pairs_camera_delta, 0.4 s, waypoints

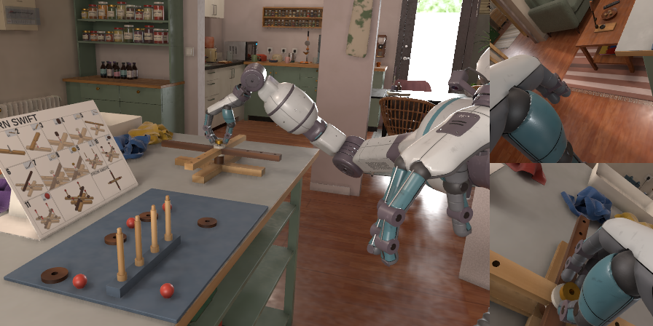R -90 -88 1575, -3 96 29, -92 -14 38, 26, tips 22 35 153, 34 81 154, 9 81 154. L 229 91 564, -3 96 28, 90 -10 43, 119, tips 21 14 152, 30 -130 154, 6 -130 154. Base. Camera 1331, 3 -96 -28

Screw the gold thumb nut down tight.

R: position x=+0 y=+1 z=+1 rotation rx=+0.9 ry=-47.7 rz=-14.1 grip=+8 thumb thumb_x=+0 thumb_y=-3 thumb_z=+0 index index_x=+0 index_y=+3 index_z=+1 middle middle_x=+0 middle_y=+5 middle_z=+0 | L: position x=+0 y=+0 z=+0 | base forward=+0 left=+0 turn_left=+0.0
